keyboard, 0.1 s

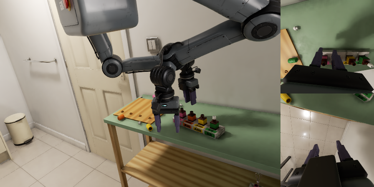R 48 415 678, 0 100 0, 97 0 -26, 60. L 194 441 952, 8 100 4, 50 0 -87, 32. Base. Camera 538, -5 36 93, 99 14 0

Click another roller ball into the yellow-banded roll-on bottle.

L> a2 w7 q4
